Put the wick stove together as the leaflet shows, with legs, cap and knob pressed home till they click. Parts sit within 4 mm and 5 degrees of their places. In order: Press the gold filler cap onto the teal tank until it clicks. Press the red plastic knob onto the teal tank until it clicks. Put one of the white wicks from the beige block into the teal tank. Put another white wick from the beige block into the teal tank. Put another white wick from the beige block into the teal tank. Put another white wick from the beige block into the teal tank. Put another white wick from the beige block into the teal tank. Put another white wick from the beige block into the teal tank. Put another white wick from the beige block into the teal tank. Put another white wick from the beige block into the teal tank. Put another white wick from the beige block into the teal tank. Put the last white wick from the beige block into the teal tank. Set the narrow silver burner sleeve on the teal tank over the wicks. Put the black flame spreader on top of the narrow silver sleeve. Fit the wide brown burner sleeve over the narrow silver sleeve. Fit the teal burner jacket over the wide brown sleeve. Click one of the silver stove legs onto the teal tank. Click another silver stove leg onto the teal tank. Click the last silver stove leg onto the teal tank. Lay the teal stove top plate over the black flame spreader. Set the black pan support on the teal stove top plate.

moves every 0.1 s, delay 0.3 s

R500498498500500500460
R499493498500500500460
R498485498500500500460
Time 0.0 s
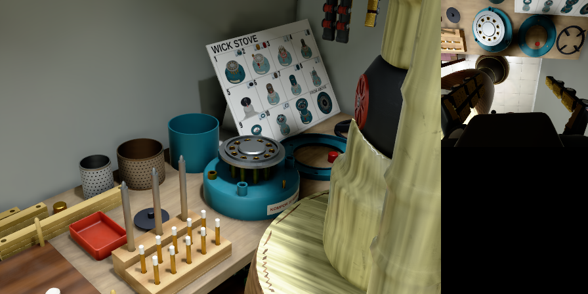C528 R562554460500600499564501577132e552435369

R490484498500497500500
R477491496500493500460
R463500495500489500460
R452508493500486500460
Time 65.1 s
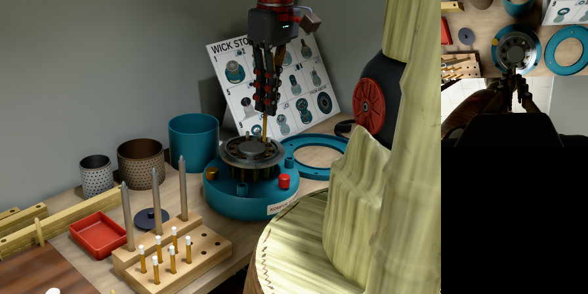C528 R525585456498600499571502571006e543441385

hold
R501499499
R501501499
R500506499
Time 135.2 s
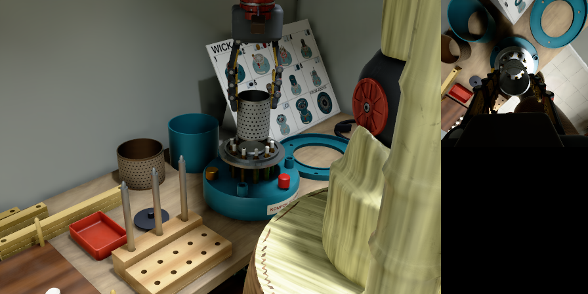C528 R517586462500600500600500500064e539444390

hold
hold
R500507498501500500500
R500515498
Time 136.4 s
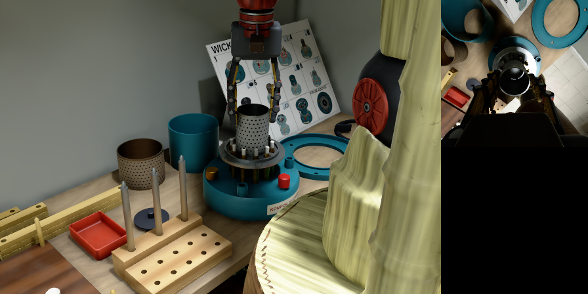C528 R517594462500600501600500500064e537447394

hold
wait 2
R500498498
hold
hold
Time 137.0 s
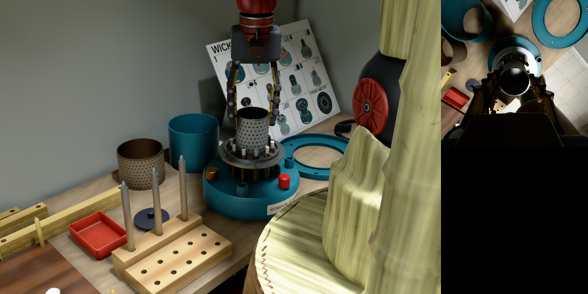C528 R517595462500600501600500500064e537447395

R500498498500500500512
hold
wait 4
R501497499
R501487499
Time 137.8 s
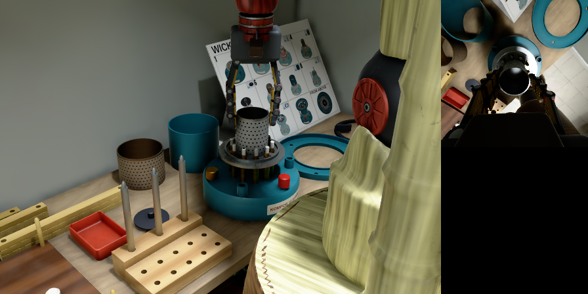C528 R517595462500600501600500500067e537447395

R500476498500500500460
R498470495500500500460
R495473491500500500460
R487481482
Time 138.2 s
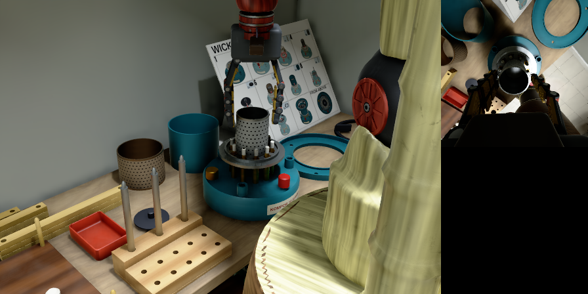C528 R517593462500600501600500500077e538447393

R478490473500501500500
R469502469500502500460
R463512468499502501460
R461520471499502501466
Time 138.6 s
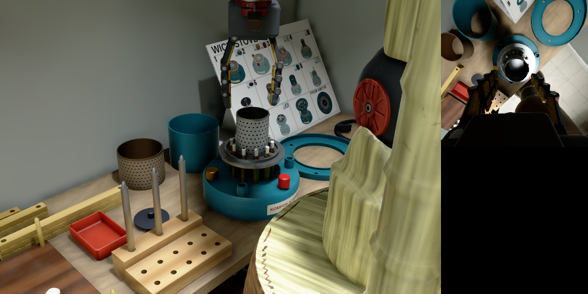C528 R515583460500600502600500500077e539442384

R460524475499502501500
R460528479
R461530484499501501500
R462533487499502501500
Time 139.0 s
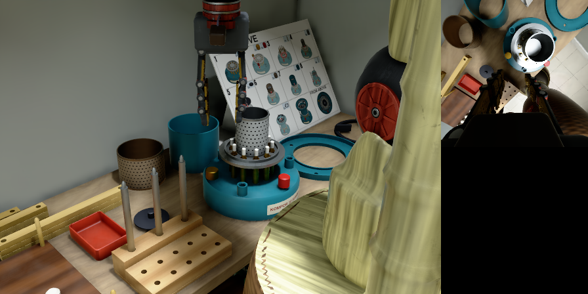C528 R499587445500600502600500496044e534442381

R462534491
R463535494500502502500
R467536497
R476532499
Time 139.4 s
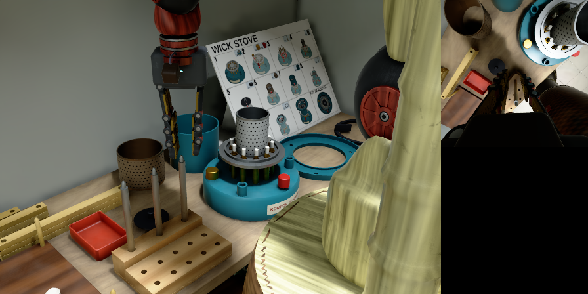C528 R482601438501600501600499494028e521449387

R485527500
R493522501500500501500
R499519500
R501510500
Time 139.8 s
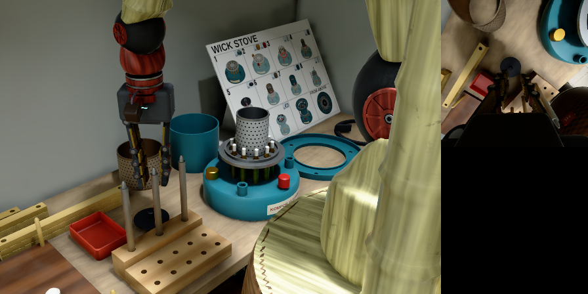C528 R468616436501600500600499492028e508459395

R502503500
hold
hold
hold
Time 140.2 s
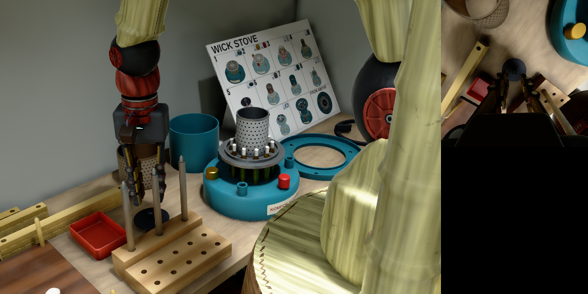C528 R466624437501600500600499492028e503464399

hold
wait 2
R502499501
hold
R501498500
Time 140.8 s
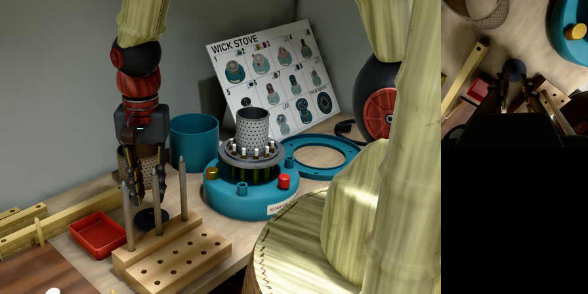C528 R466624437500600500600500492028e503464399

hold
R501504499
R501515500
R500522500
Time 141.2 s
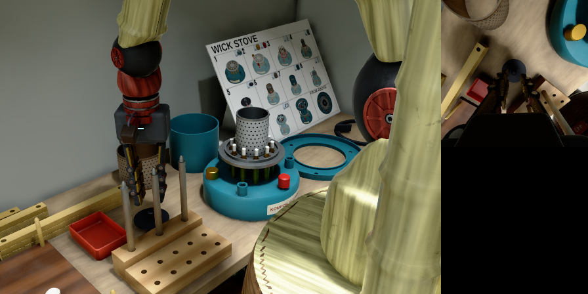C528 R466624437500600500600500492028e503464399

R500522500
R500515500500501501472
R502506499
hold
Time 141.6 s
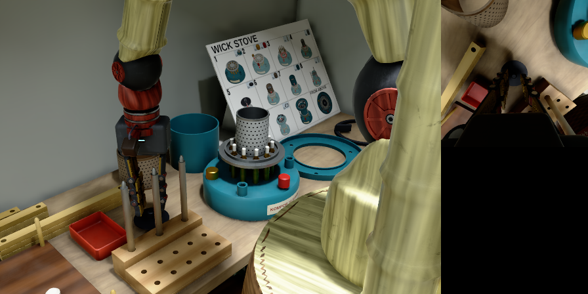C528 R466630437500600500600500492028e500468402

Re494502504
R501499500
hold
hold
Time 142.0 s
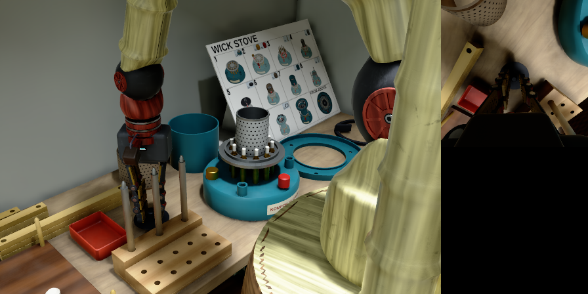C528 R466634437499600500600501491017e499471404

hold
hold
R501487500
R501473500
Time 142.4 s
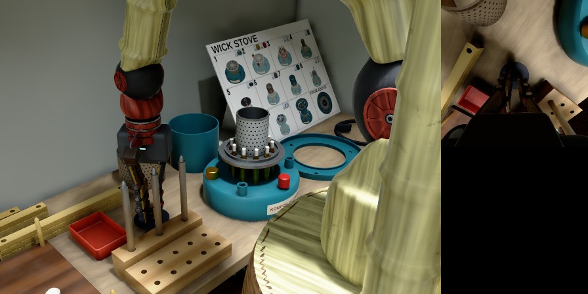C528 R466634437500600500600500491012e499471404

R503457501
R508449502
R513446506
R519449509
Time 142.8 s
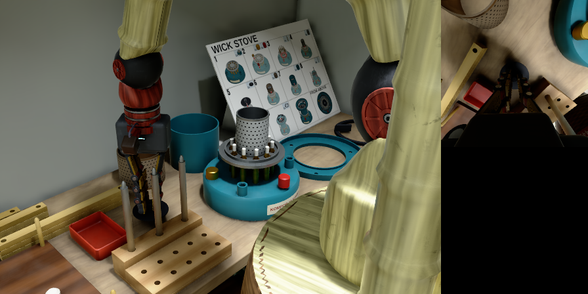C528 R466629437499600500600501491012e501467402

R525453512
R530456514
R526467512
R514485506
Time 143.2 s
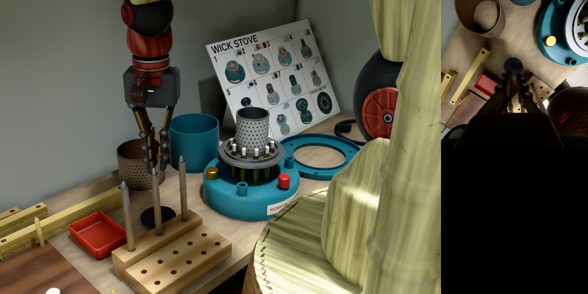C528 R472605440499600500600501491005e513454393

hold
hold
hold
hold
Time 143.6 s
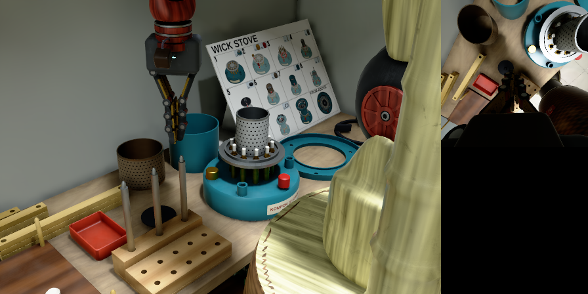C528 R480595444499600500600501491000e523447388

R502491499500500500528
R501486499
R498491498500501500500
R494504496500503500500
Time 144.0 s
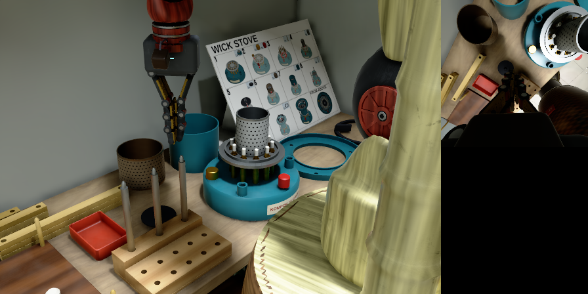C528 R480595444499600500600500491000e522447388

R490520495500505500500
R488533494500506500500
R488541493500506500500
R488544493500506500500
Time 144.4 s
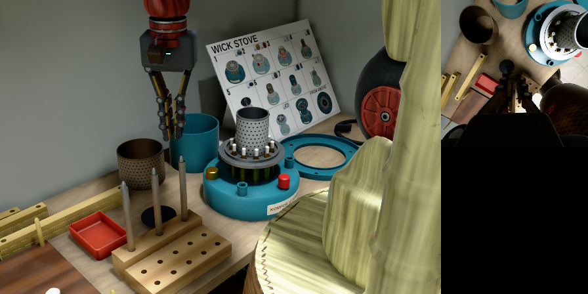C528 R478594443499600500599501488010e523447387

R489542493500506501500
R491538494500505501500
R494529495501504501500
R497519497
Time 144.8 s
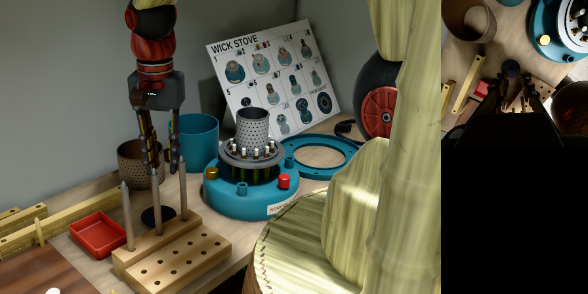C528 R472612441501600499598499479028e513455395

R499508498
hold
hold
hold
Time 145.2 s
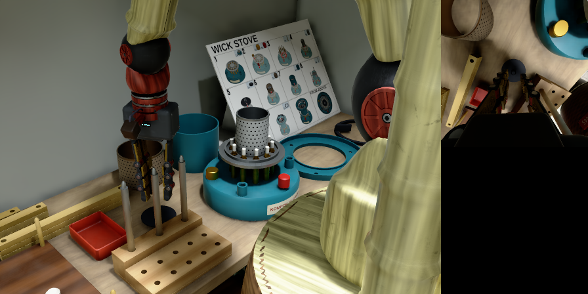C528 R470624439500600500597500475028e505463400

R501510501
R500521501
R501524500
R501519500500501500472
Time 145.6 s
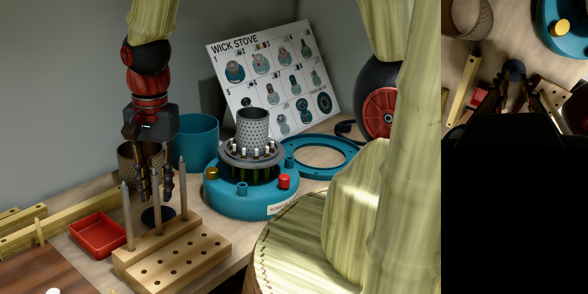C528 R469624439500600500597500475028e505464400

R501510499
R501503499
hold
hold
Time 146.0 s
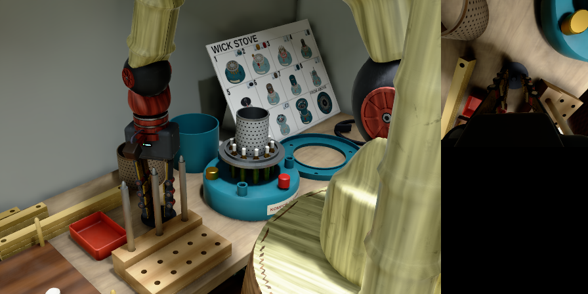C528 R469634439500600500597500474028e501470405

R501499500
hold
hold
hold
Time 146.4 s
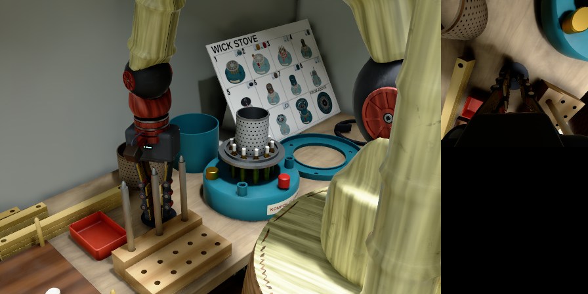C528 R469635439500600500597500474014e501471405

R501486499
R501472500
R503458501
R506451502
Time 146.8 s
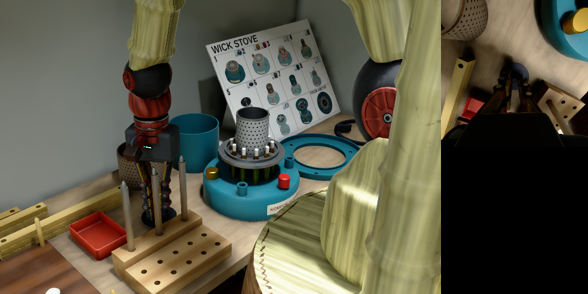C528 R469635439500600500597500474011e501471405

R511449505
R517450508
R523452511
R527455513
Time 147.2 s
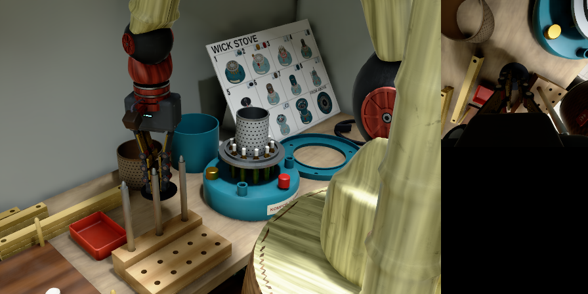C528 R470619440499600501597501474011e508461398

R531458515
R535461516
R538465518
R541469519
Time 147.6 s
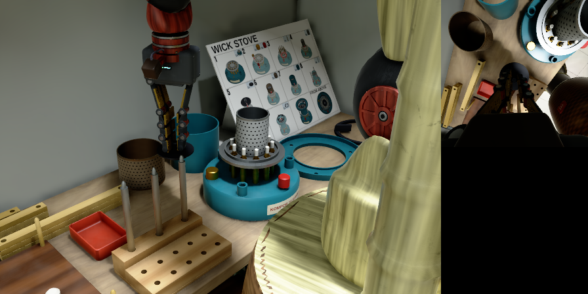C528 R481597445499600500597501474011e521449390

R543474520
R544479521
R544486520
R541493519
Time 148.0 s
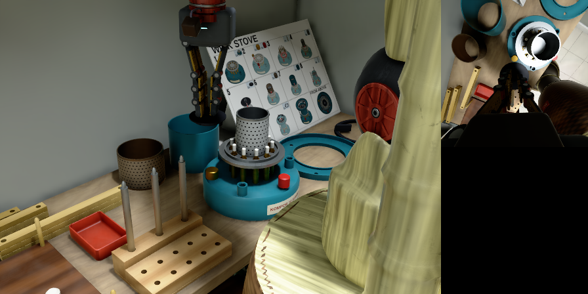C528 R497583452499600500597501474011e532443384

R530502514
R518507508
R508505503
hold
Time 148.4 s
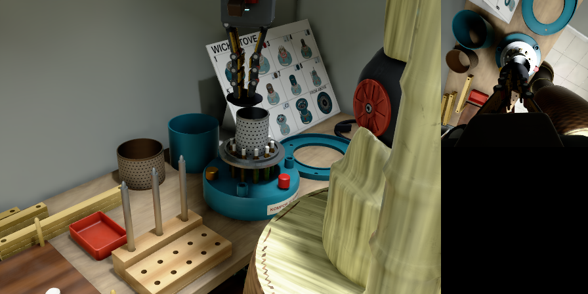C528 R513578460499600499597501474011e539442384

R501498498
hold
hold
hold
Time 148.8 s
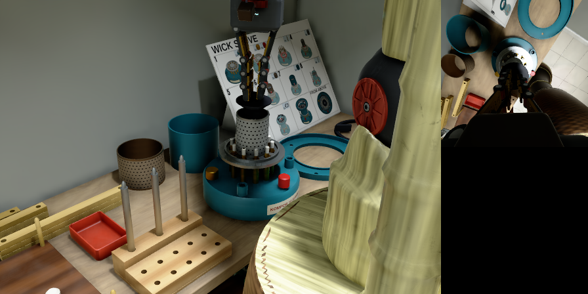C528 R517581463500600500597500474011e540442387

hold
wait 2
R499505498
R499511498
R500511498
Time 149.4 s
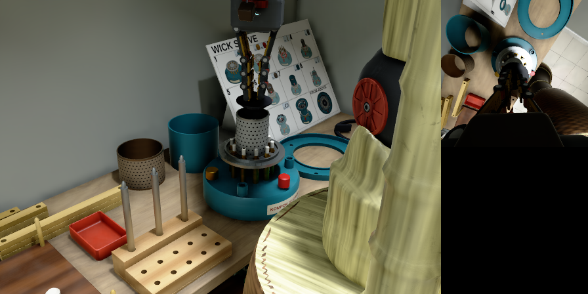C528 R518581462500600500597500474011e540442387

R500507499
R500506498
R500506498
hold
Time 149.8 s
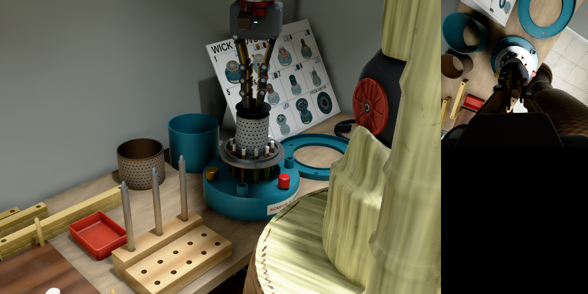C528 R517585462500600500597500474011e539444389

hold
R501500499500500500511
hold
hold
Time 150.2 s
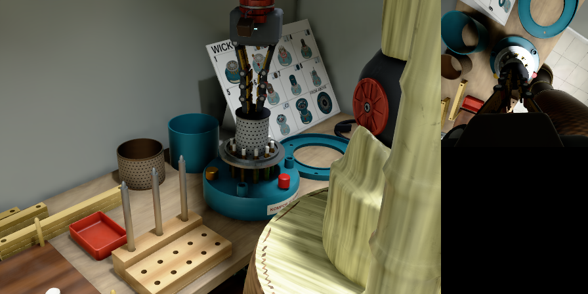C528 R517587462500600500597500474011e539445390

hold
hold
hold
R500497498
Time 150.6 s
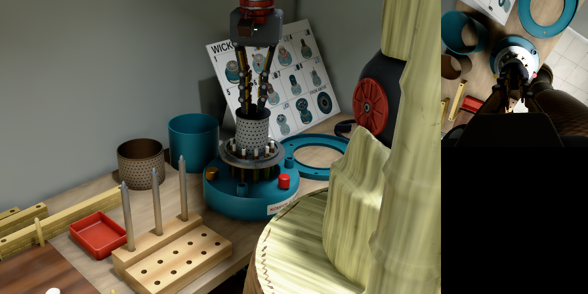C528 R517588462500600500597500474018e539445391

R500488498
R499478499500500500540
R495476504500499500540
R488483509500498500540
